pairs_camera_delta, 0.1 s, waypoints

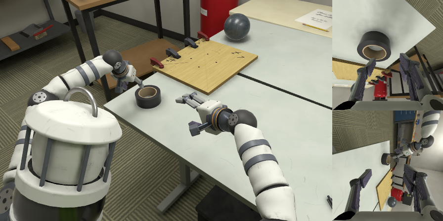R 70 3 859, -49 -12 86, -35 -88 -32, 80. L -140 -110 1165, 20 29 94, -96 -11 24, 60. Camera 1501, -8 -76 -64

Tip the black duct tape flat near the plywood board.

R: position x=+0 y=+0 z=+1 rotation rx=+0.1 ry=+0.4 rz=+0.2 | L: position x=-7 y=-24 z=-38 rotation rx=-0.5 ry=-0.1 rz=+0.1
